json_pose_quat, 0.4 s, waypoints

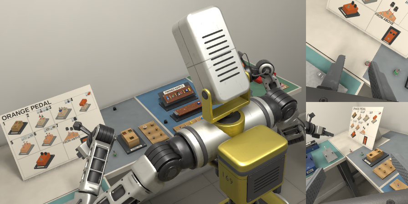R 339 -171 307, 49 84 -23, 86 -50 -3, 110. L 426 369 193, 69 26 -67, 36 -93 1, 40. Base. Camera -596 510 982, 77 -34 -53, -48 -87 -14
{"right": {"position": [0.339, -0.171, 0.307], "rotation": [0.318, -0.684, -0.383, -0.533], "gripper": 0.110}, "left": {"position": [0.426, 0.369, 0.193], "rotation": [0.070, -0.899, -0.170, -0.397], "gripper": 0.040}, "base": [0.000, 0.000, 0.000]}

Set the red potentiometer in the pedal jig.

{"left": {"position": [0.501, 0.345, 0.130], "rotation": [0.166, -0.833, -0.370, -0.377]}}
